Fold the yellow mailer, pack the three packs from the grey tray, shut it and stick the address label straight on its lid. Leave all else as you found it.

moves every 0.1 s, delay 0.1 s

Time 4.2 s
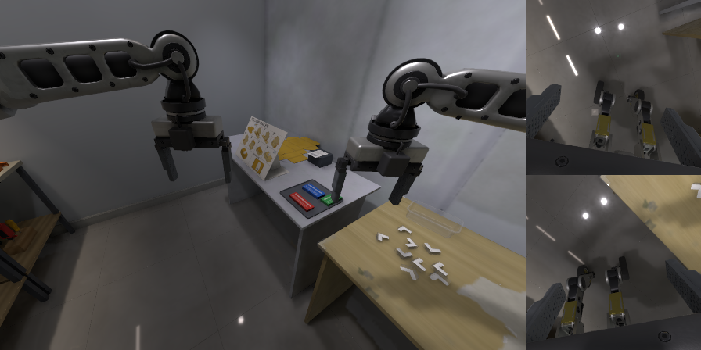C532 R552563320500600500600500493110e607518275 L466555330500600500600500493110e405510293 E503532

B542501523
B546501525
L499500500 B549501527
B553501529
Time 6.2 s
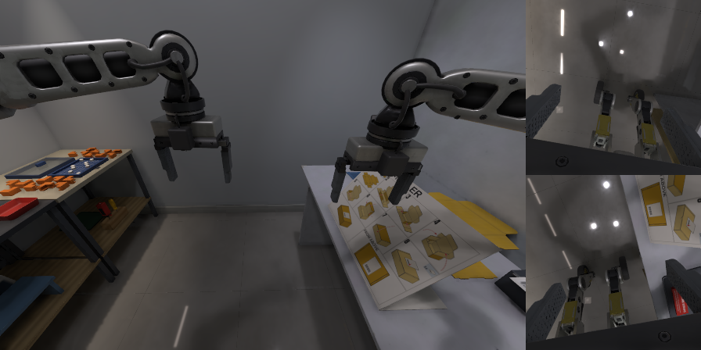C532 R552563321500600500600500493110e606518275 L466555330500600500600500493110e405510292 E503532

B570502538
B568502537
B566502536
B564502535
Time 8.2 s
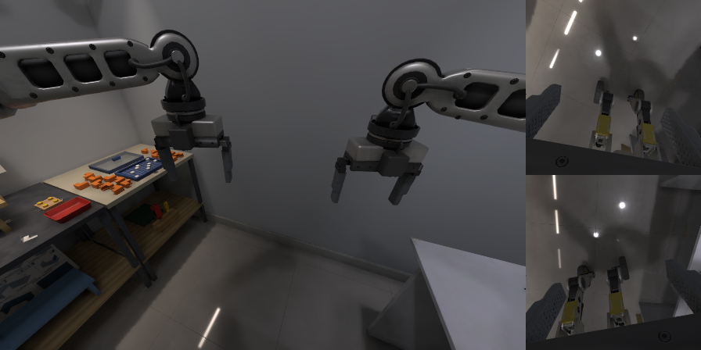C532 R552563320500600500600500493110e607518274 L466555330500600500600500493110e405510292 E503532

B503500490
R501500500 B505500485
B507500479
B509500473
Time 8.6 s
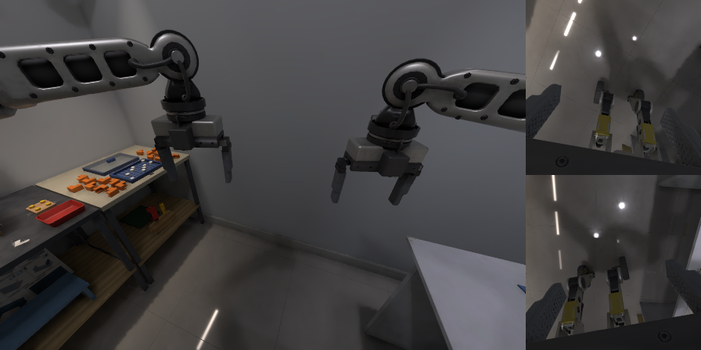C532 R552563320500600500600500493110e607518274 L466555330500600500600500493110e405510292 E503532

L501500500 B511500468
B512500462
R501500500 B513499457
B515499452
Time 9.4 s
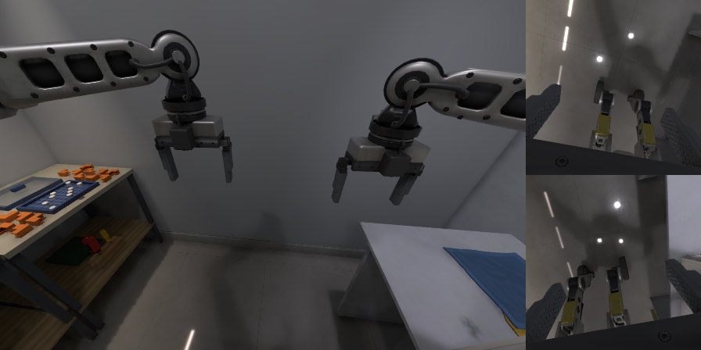C532 R552563320500600500600500493110e607518274 L466555330500600500600500493110e405510292 E503532

R501501500 B522499430
B523498428
B524498425
B524498422
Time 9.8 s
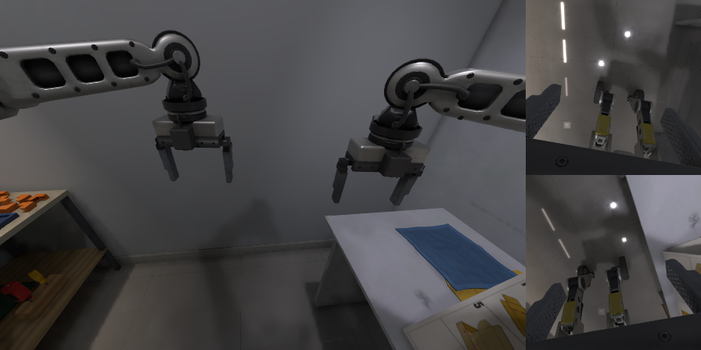C532 R553563320500600500600500493110e607518274 L466555330500600500600500493110e406510293 E503532

B525498420
B526498418
B526498417
B526498416
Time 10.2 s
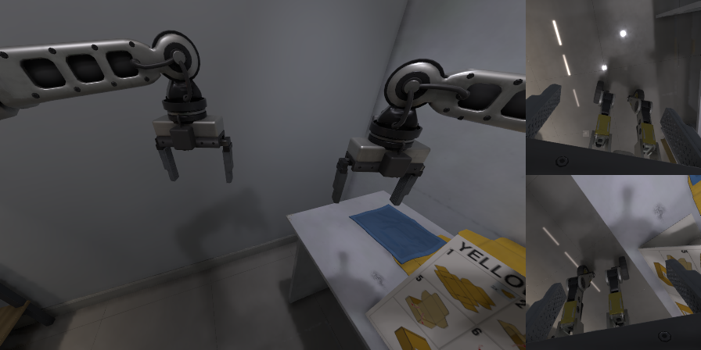C532 R553563320500600500600500493110e607518274 L466555330500600500600500493110e405510293 E503532

B527498415
B527498414
B527498415
B527498416
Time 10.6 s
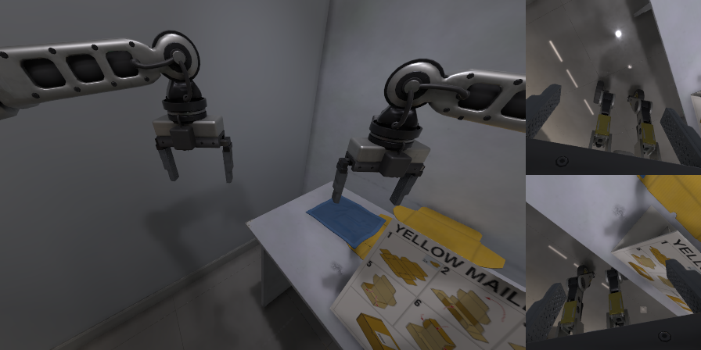C532 R553563320500600500600500493110e607518274 L466555330500600500600500493110e405510293 E503532

B526498417
B525498418
B525498420
B525498422
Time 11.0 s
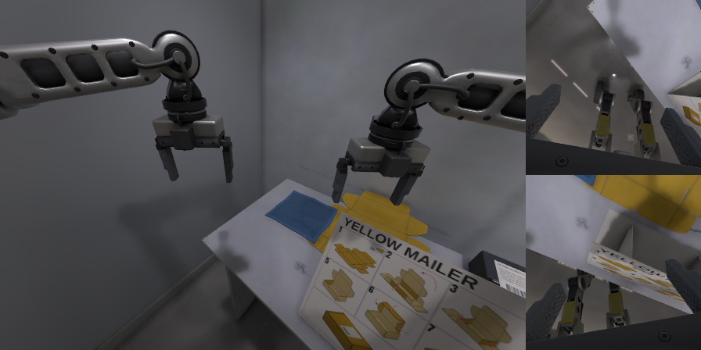C532 R553563320500600500600500493110e607518274 L466555330500600500600500493110e405510292 E503532

B524499425
B523499428
B521499431
B520498435
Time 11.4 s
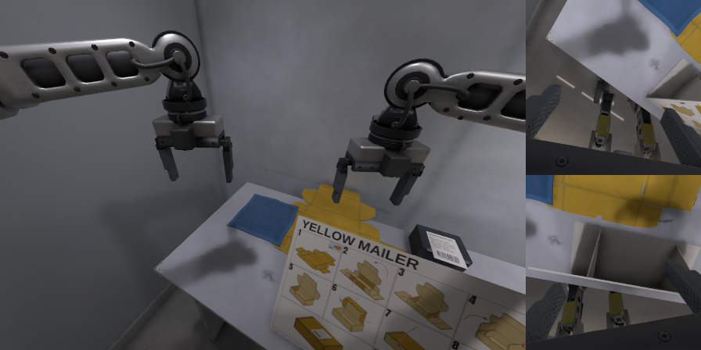C532 R553563320500600500600500493110e607518274 L466555330500600500600500493110e405510292 E503532

B519499439
B518499443
B517499448
B515499453
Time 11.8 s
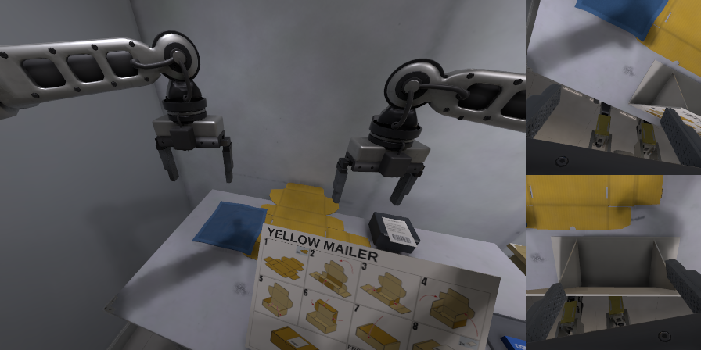C532 R552563320500600500600500493110e607518274 L466555330500600500600500493110e405510292 E503532

R500500500 B513500458
R499499500 B512500462
B510500468
L499500500 B508500474
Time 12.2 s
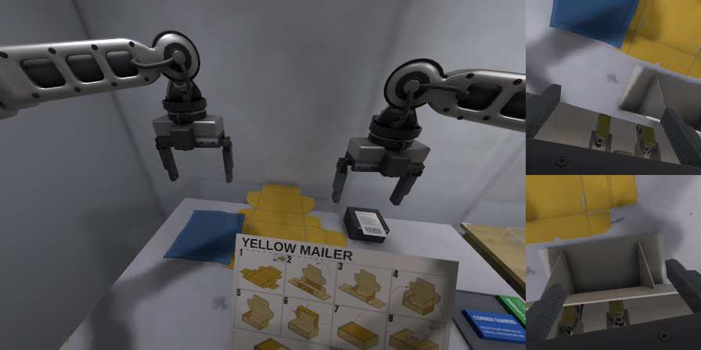C532 R552563320500600500600500493110e607518274 L466555330500600500600500493110e405510293 E503532

B507500480
R499500500 B505500485
L499500500 B503500491
hold
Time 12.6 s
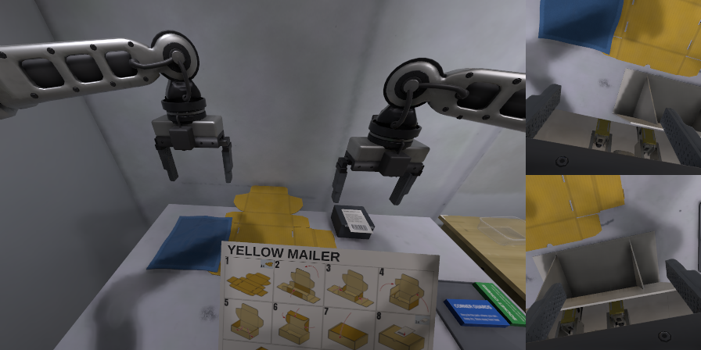C532 R552563320500600500600500493110e607518274 L466555330500600500600500493110e405510292 E503532

hold
hold
hold
hold
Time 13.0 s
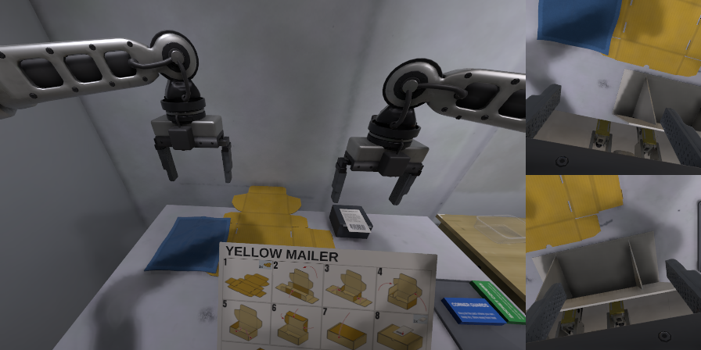C532 R552563320500600500600500493110e607518274 L466555330500600500600500493110e405510292 E503532

E495510
E485533
E473559
E467571
E472560
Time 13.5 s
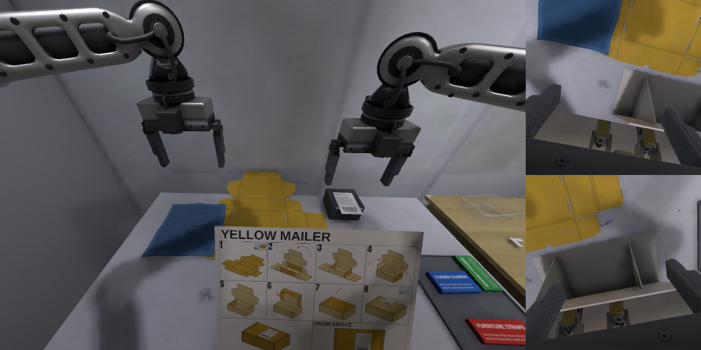C539 R547561324500600500600500498110e604516281 L461553329500600500600500498110e402508288 E500538

hold
hold
hold
hold
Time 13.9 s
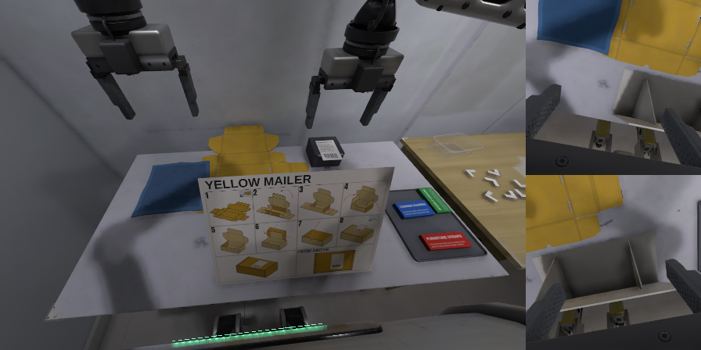C551 R538556330500600500600500507110e599512292 L451548327500600500600500507110e397504281 E495550

hold
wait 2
R519501504500500500487 L516504497495488501493
R538502508500501500473 L532509494490477501485
R547503510 L540511493489473502500
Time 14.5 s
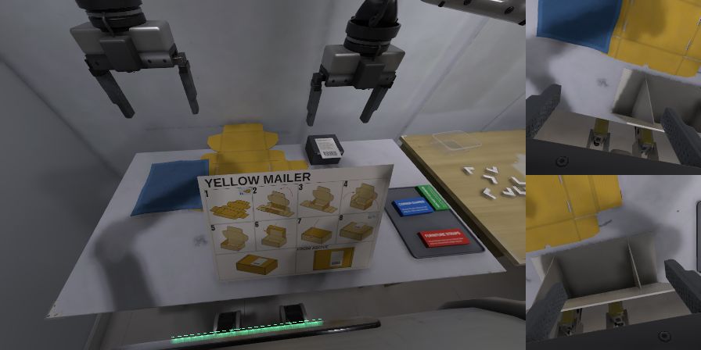C551 R539556330500600500600500508108e601512291 L452548326500600499600500510110e399503282 E495550

R545503509500501500487 L539510492489472502493
R544502508 L537511492488472502500
R541502508 L538511492488472502493e529501515
R526502506 L539510493489473501500e526501512
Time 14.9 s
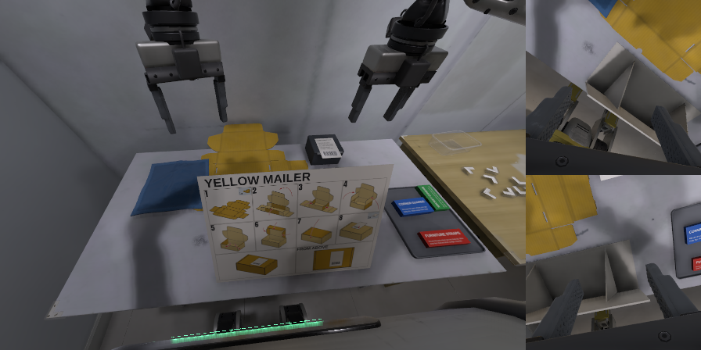C551 R558557334500600500600500506070e610517283 L468553323501598482587508548088e412503291 E495550

R509501502 L538510493489473501493
L537511492489472501500
L537511492489472502493
L538510493489473502500
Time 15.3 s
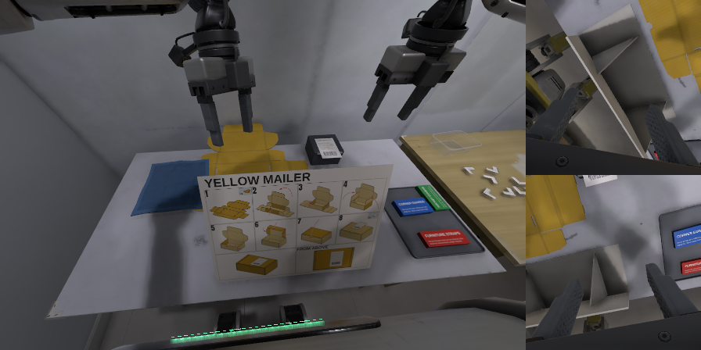C551 R568558335500600500600500506070e612518280 L487558319510593466556523580074e423505296 E495550

L538510493489473501492
L538510492489472501500e515506505
L537511492489473502490e514504503
L535518489491477501500
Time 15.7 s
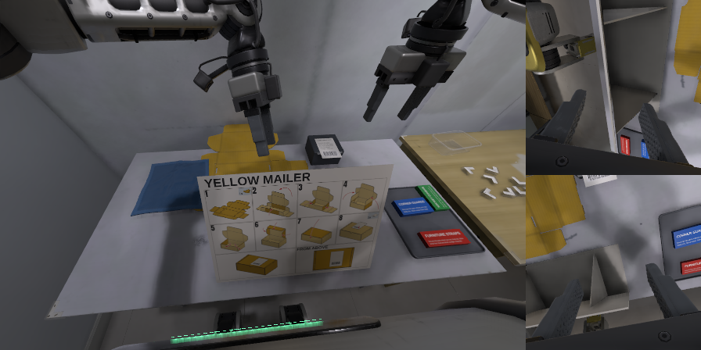C551 R567558335500600500600500506070e612518281 L504563315524587457519539590059e431509299 E495550

L532526485493482501486
L527536480496490500500
L522541477
L512528485
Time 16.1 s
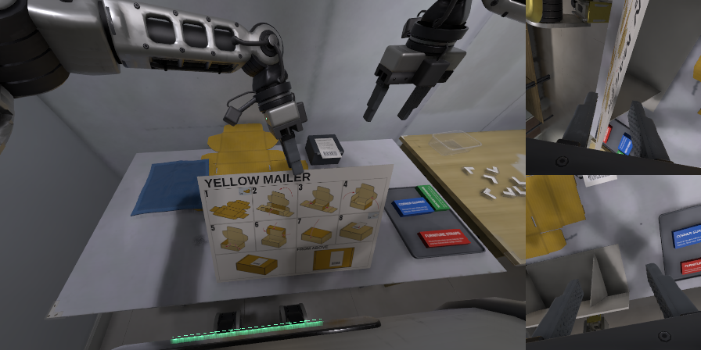C551 R567558335500600500600500506070e612518281 L516571310533583455495549587035e437514301 E495550

L504510495
hold
hold
L500499498500500500495
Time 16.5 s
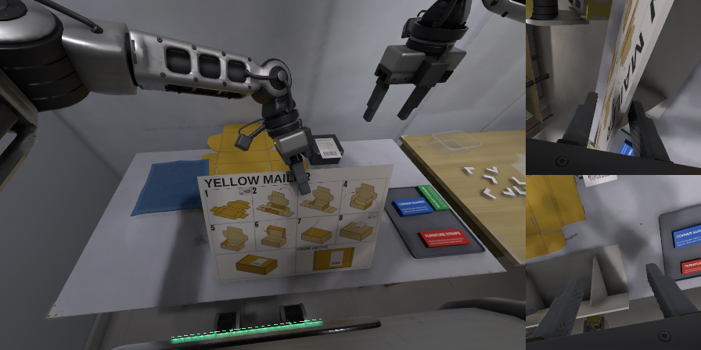C551 R567558335500600500600500506070e612518281 L521581305534583455494549587035e438517301 E495550

L500499496
L500500497500500500495
L500500500
L500500501500500500495
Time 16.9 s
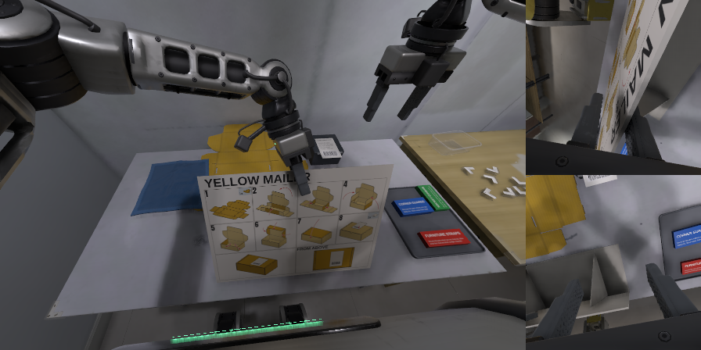C551 R567558335500600500600500506070e612518281 L521581303534583455494549587025e438517301 E495550

L500500500
L500500500500500500495
L500500500
L500500500500500500495
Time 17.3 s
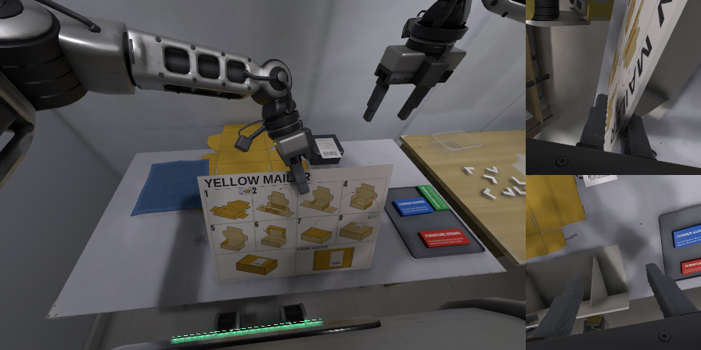C551 R567558335500600500600500506070e612518281 L521581304534583455494549587015e438517301 E495550

hold
L500500500500500500497
hold
L500500500500500500497
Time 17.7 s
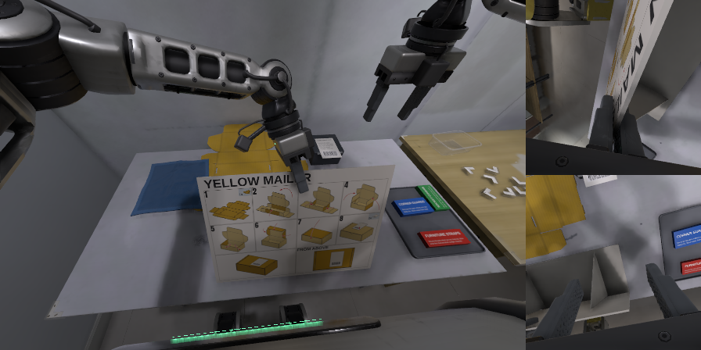C551 R567558335500600500600500506070e612518281 L521581304534583455494549587004e438517301 E495550

hold
hold
L500499499
L500497499
L500494500500500500505
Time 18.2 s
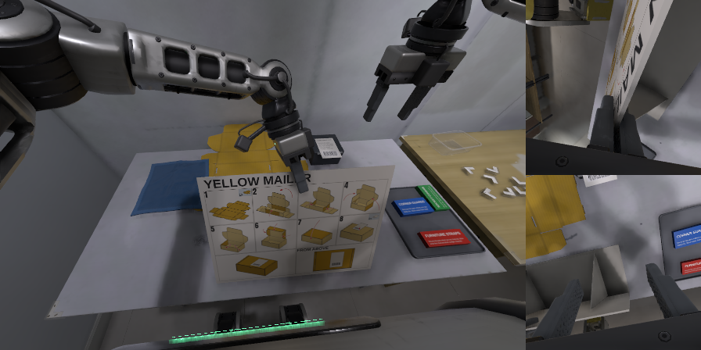C551 R567558335500600500600500506070e612518281 L521581304534583455494549587003e438517301 E495550

L500492500
L500492500
L500494500
hold
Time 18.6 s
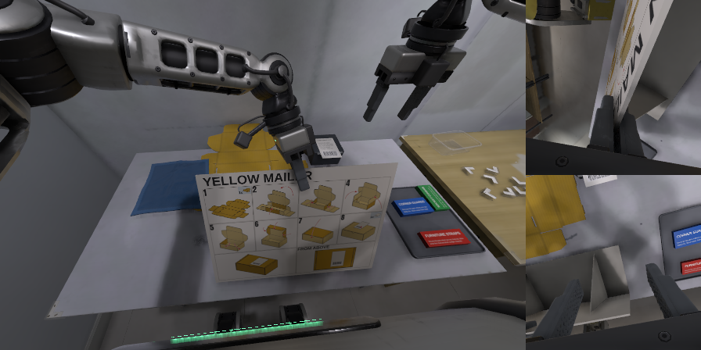C551 R567558335500600500600500506070e612518281 L521579304534583456494549587003e438515301 E495550

hold
hold
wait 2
L478492502499499500490
L456485504499498500500e460488491
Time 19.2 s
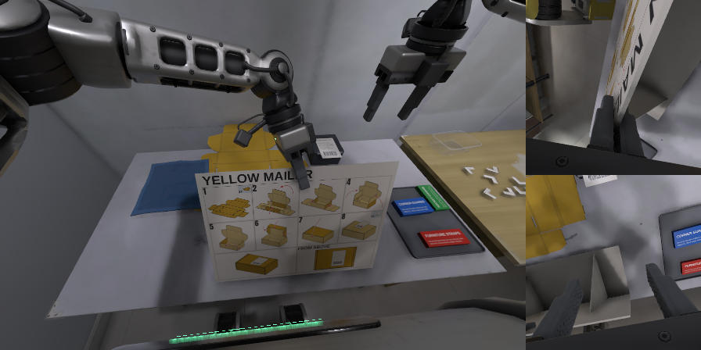C551 R567558335500600500600500506070e612518281 L520578304534583456494549587003e437515301 E495550

L444487504500497500500e451487486
L443494501499496500500e450493483
L444498501499495500500
L443499502499494501500
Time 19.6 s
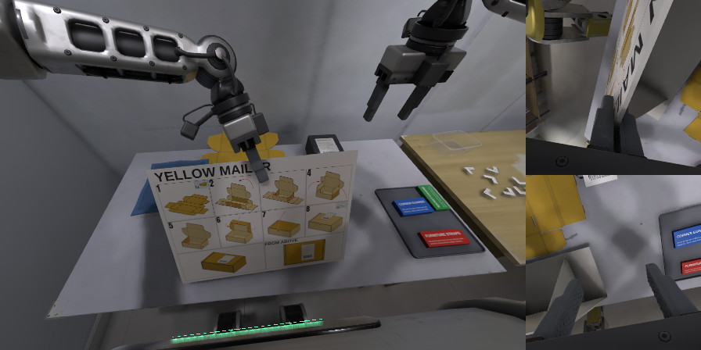C551 R567558335500600500600500506070e612518281 L496574305537583458489549586003e418511296 E495550

L442499502499491501500
L443499501499488500500e453501466
L443500501499486500500e456501462
L443500501499486500500
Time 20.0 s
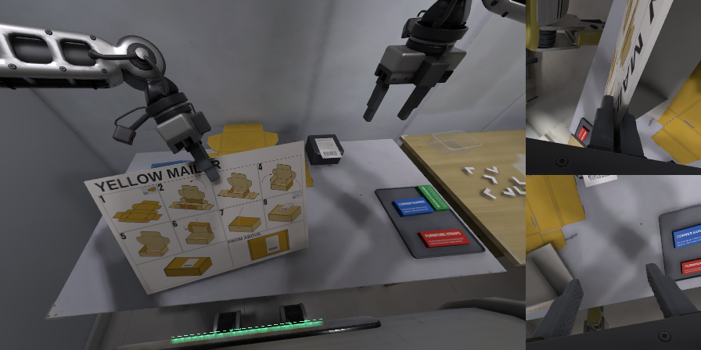C551 R567558335500600500600500506070e612518281 L472573306543583464476549584003e396511284 E495550

L443499501499484500500
L443499500500482501500
L443499499499480501500
L444500498499478500500e475513450
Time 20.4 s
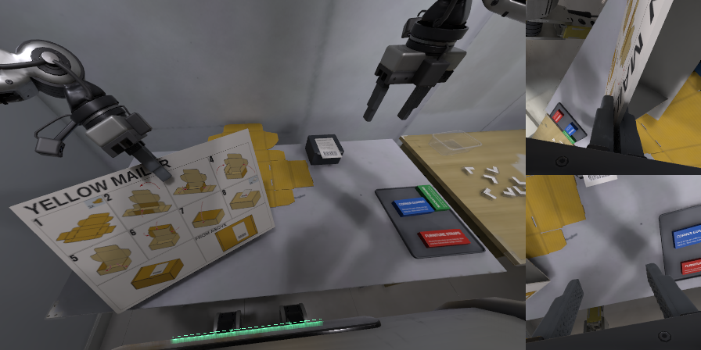C551 R567558335500600500600500506070e612518281 L447573307550583476455549575003e379514265 E495550

L444500497500477500500e479518449
L444499496500476500500e483525449
L443499493499476500500
L443500491499475500500
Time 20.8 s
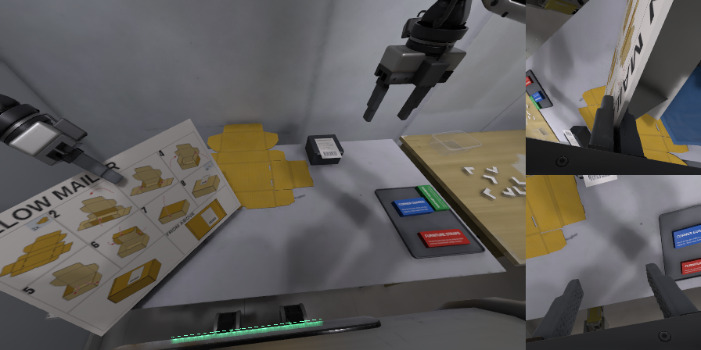C551 R567558335500600500600500506070e612518281 L422574306555583495432549555003e370523243 E495550

L444499489500475500500
L445500487500475499500
L445501484500475499500e505525461
Re500497499 L447502480500476500500e508527462
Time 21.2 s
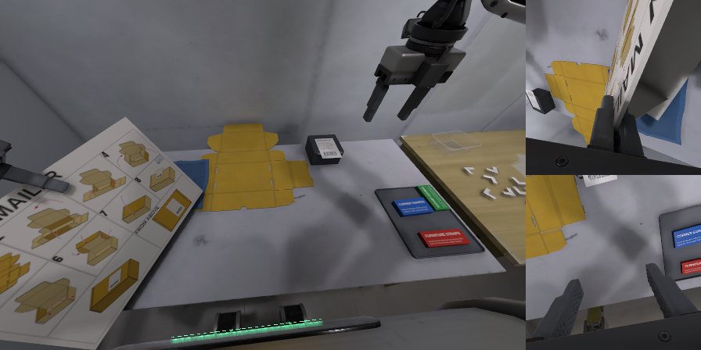C551 R567558335500600500600500506070e612518281 L398574301554583516417549525003e368534222 E495550

L448503477500476500500e511525464
L453504477500477500500e512519468
L471510485499486500500e508512481
L490514495
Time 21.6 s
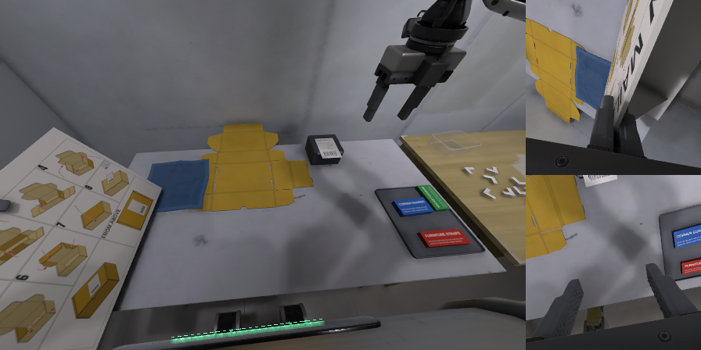C551 R567558335500600500600500506070e612517280 L377576291545583533413549496003e372544207 E495550

L499512501500500499500
L500507501
L500504500
hold
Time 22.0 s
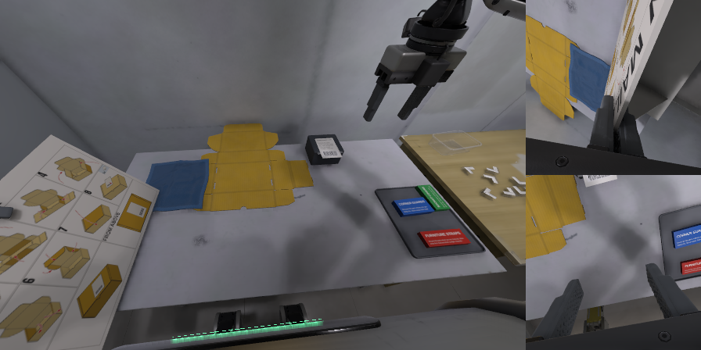C551 R567558335500600500600500506070e612517280 L376580291545582534413550495003e373545205 E495550

hold
R485520507501501500500 L501502500499500501521
R470539514502501500500 L499499499499500501537
R464548516502501500500 L491486494
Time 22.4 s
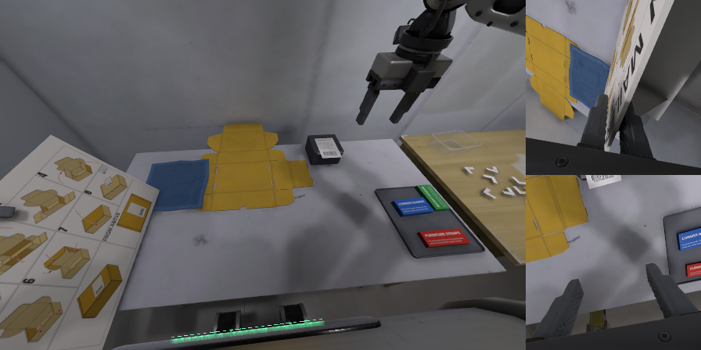C551 R563564338500600501600500505070e611517282 L376581291545583534413549495029e373545205 E495550

R465547516502502500500 L483470488500500500510
R465547515503502500500 L479460483
R465547516503501501500 L479459483e498498505
R465547516503501501500 L487474489499500500500
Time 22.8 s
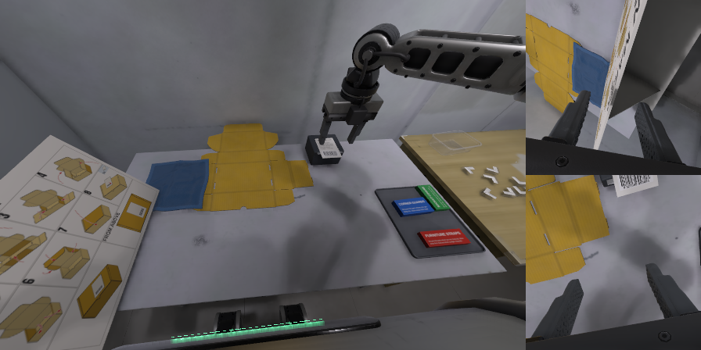C551 R548584344500600504600499503070e602523293 L368567285545583534413549495050e373544204 E495550

R465547516503501500500 L495491497
R465547516503502500500
R465547516503502501500e465520518
R465547516503501501500 L501500500
